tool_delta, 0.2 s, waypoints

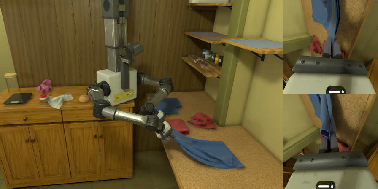R 200 732 1078, 74 64 21, -64 76 -11, 5. L 179 734 1205, 76 63 -13, -64 77 1, 5. Base. Camera 891, 1 39 92, 100 -2 0

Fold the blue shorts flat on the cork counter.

R500474486493500501497 L500473487493500499495 B500500500
